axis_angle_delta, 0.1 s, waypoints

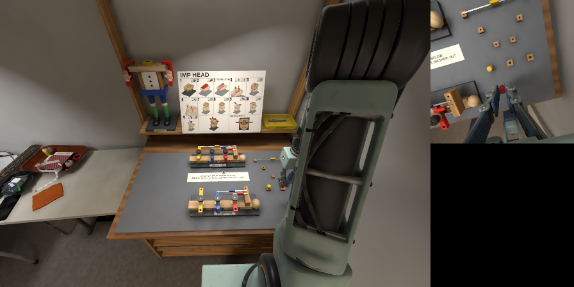R 390 -166 996, -1 1 -100, 0 -100 -1, 15. Base. Camera 3 133 1588, 73 -2 -68, -2 -100 0

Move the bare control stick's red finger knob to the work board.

position: 1.9 -4.7 -1.4; rotation: -0.75 -0.16 -0.64 1.0; gripper: 0.0
base: 0.0 0.0 0.0
